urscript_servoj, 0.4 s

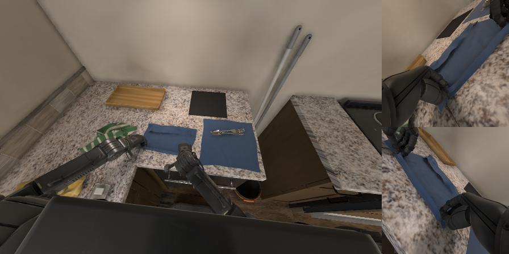R joints 1 -1 -50 106 -24 -73 36, 384 77 926, 8 2 -100, 97 24 8, 0, tips 13 47 98, 23 46 104, 4 49 105, -11 43 102, -23 44 92. L joints -12 61 -21 117 28 -39 30, 408 290 925, 8 -2 -100, -96 27 -8, 0, tips 10 -41 100, 17 -47 105, 2 -47 105, -11 -42 103, -23 -44 92. Torso joints 880. Base. Head 6 54. Camera 122 8 1541, 58 6 -81, 10 -100 0
servoj([0.0223, -0.0189, -0.8730, 1.8442, -0.4215, -1.2773, 0.6307]) # right
rq_move(255) # right
set_thumb([0.013, 0.047, 0.098]) # right
set_index([0.023, 0.046, 0.104]) # right
set_middle([0.004, 0.049, 0.105]) # right
set_ring([-0.011, 0.043, 0.102]) # right
set_little([-0.023, 0.044, 0.092]) # right
servoj([-0.2091, 1.0576, -0.3650, 2.0427, 0.4879, -0.6751, 0.5219]) # left
rq_move(255) # left
set_thumb([0.010, -0.041, 0.100]) # left
set_index([0.017, -0.047, 0.105]) # left
set_middle([0.002, -0.047, 0.105]) # left
set_ring([-0.011, -0.042, 0.103]) # left
set_little([-0.023, -0.044, 0.092]) # left
set_torso([0.880])
set_base([0.000, 0.000, 0.0000])
set_head([0.0997, 0.9484])

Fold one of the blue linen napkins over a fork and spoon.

servoj([0.0468, -0.0233, -0.8676, 1.9046, -0.4635, -1.2760, 0.6273]) # right
set_thumb([0.017, 0.064, 0.087]) # right
set_index([0.016, 0.030, 0.097]) # right
set_middle([0.004, 0.039, 0.101]) # right
set_ring([-0.011, 0.042, 0.102]) # right
servoj([-0.1704, 1.0739, -0.3289, 2.0930, 0.5195, -0.7557, 0.5626]) # left
set_thumb([0.017, -0.065, 0.086]) # left
set_index([0.016, -0.028, 0.096]) # left
set_middle([0.004, -0.036, 0.100]) # left
set_ring([-0.011, -0.041, 0.103]) # left
set_little([-0.023, -0.043, 0.092]) # left
